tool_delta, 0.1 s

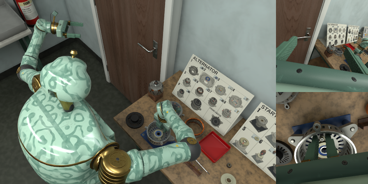R 107 1207 652, 1 100 0, 66 -1 -75, 17. L -362 876 1121, 99 15 2, 4 -12 -99, 110. Base. Camera 1283, -2 80 60, 100 3 0

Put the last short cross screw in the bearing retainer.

R500501476 L500500500 B500500500
